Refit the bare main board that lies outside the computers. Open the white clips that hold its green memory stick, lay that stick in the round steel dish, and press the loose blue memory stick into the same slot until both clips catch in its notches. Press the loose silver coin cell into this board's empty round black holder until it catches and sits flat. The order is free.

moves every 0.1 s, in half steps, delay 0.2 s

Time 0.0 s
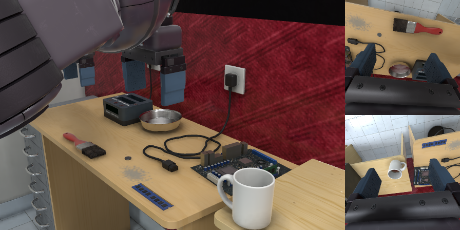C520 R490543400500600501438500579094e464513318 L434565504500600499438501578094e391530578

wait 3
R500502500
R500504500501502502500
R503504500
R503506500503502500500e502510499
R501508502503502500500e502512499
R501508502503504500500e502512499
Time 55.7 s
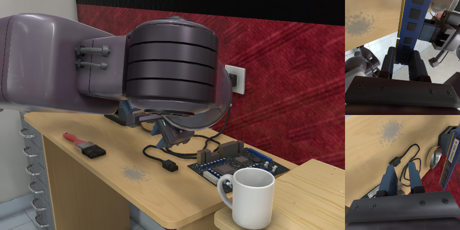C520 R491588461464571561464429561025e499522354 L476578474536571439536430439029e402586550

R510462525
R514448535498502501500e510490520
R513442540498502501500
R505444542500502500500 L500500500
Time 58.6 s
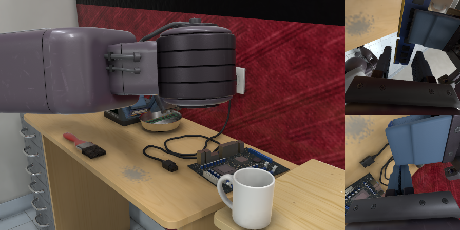C520 R488575481465571561466429562002e507525368 L476578474536571439536430439046e402587550

L487478520
L478464534502502499500
L473456544502504499500
L465460553507512499540
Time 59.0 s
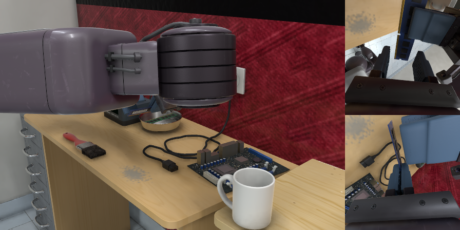C520 R488575481465571561466429562002e507525368 L474574477536571439536430439046e402586552

L455472560516524498540
R515506496496500498500 L449482565522536496540
R537514489488500494500 L449490568524540494540
R567526481479500489500e503494510 L454496561522538496540
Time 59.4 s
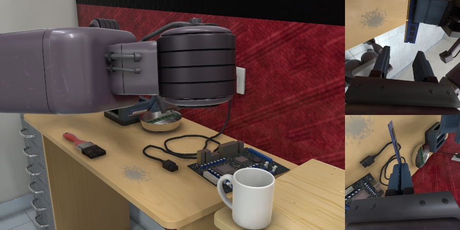C520 R488575481465571561465430562002e507525368 L466567489529575441526435429046e397580561

R593536473471500482500e505494516 L461498548520532497537e476480524
R610540468467498480500e508500524 L475498530513520497500
R614542465464498480500 L490502513506508501500
R616542466463500478500
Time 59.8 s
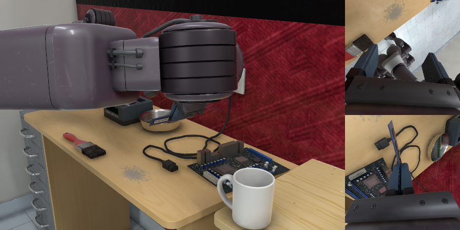C520 R504581476473583548459445573002e507524370 L456565501518583448504446416093e391573568

R616540466463500478500
R617540465463498478500
R617542465463498478500e513510553
R602546472468500482500e513512553
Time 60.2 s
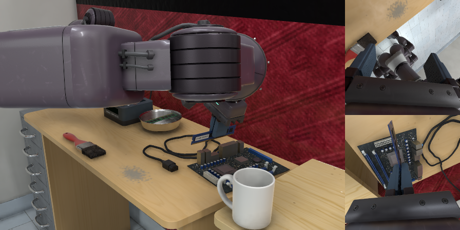C520 R530590469486596523452473583002e510526377 L455566502517584448503447415094e390573569

R577550479475500484500
R547558486484500489500
R521558494 L500498500
R504544499
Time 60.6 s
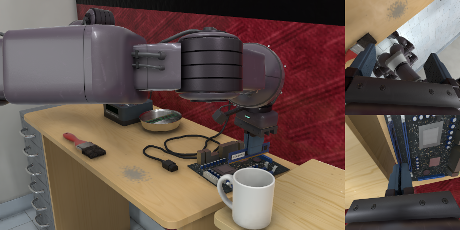C520 R549601463498600502450497586002e513530388 L456566502516584448503447415094e390573569

R500522500
hold
R498500501
L500500500
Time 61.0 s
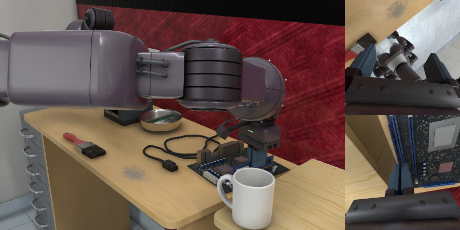C520 R551609463499600501450499586002e513534391 L455566502517584448503447415094e390573569

hold
R500502500499498498500
R501508502501498494500
R501516504504498492500
R501520502
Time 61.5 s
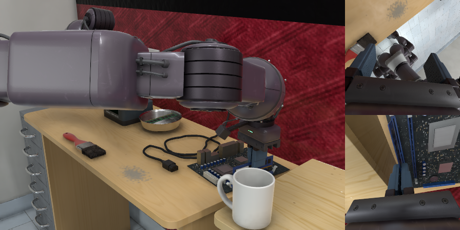C520 R551609463499600501449499586002e513534391 L455566502517584448503447415094e390573569

R502514499502500496500
R502506499
R500502500500500500500
R500502503
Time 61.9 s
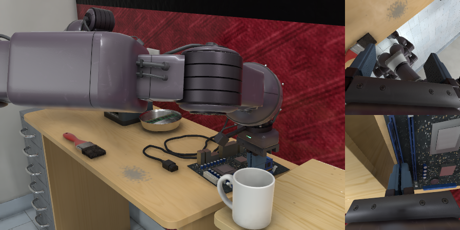C520 R551612464504600503449499586002e513535390 L455566502517584448503447415094e390573569

R500504503
hold
R499500498
R500500497
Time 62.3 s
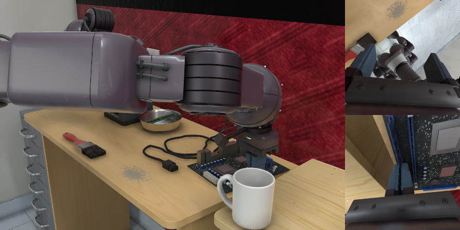C520 R551613464504600503449500586002e513536391 L455566502517584448503447415094e390573569

hold
R499502498
hold
R496502498
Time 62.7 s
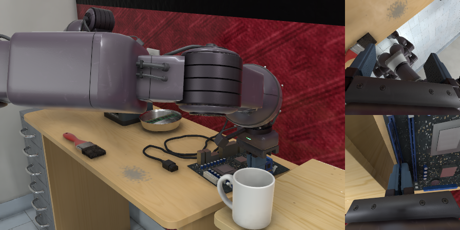C520 R551613464504600503449499586002e513536391 L455566502517584448503447415094e390573569

hold
R499502498500500503500
R500502500498500504500
R500504500498500504500
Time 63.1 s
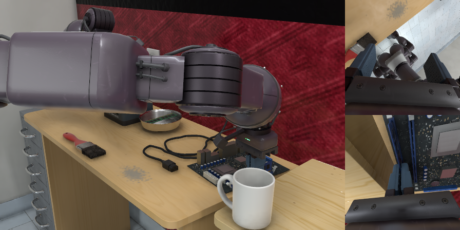C520 R550613463504600503449499586002e513536390 L455566502517584448503447415094e390573569

R501504502497500502500
R501504502497500502500
R501504502
R500506500
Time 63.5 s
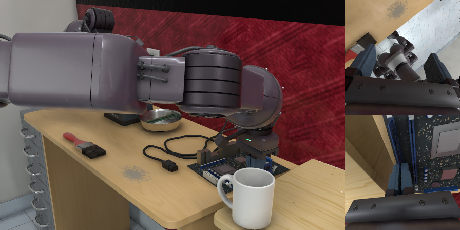C520 R550614463501600501449499586002e513537391 L455566502517584448503447415094e390573569

hold
hold
R500512500
R500520500
R500526500
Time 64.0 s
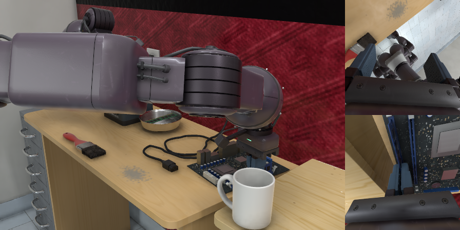C520 R551614463501600501449499586002e513537392 L455566502517584448503447415094e390573569

R500532500
R500534500e502508509
hold
R500532500
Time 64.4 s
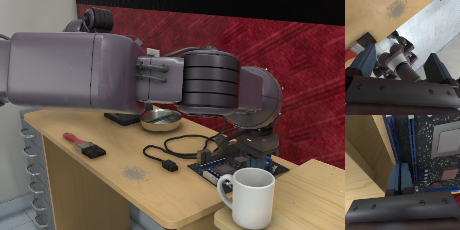C520 R551614463501600501449500586002e513538393 L455566501517584448503447415094e390573569

hold
R500530500
R500522500
R500514500
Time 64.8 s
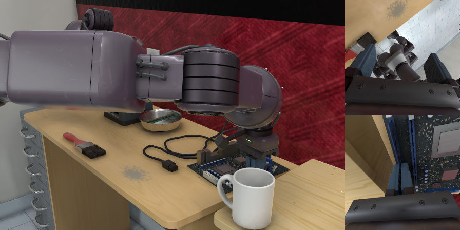C520 R551615463501600501449499586002e513537393 L455566501517584448503447415094e390573569

R500506500
R500502500
R500498500
R500496500
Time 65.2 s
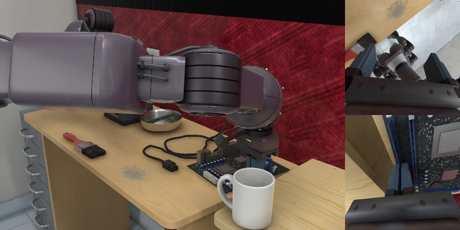C520 R551615463501600501449500586002e513537392 L455566502517584448503447415094e390573569

R500496500500500503500
hold
hold
hold
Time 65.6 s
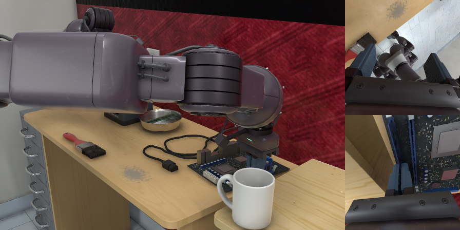C520 R551614463500600501449499586002e513536392 L455565502517584448503447415094e390573569

hold
R498504501
R498506501500500500514
hold
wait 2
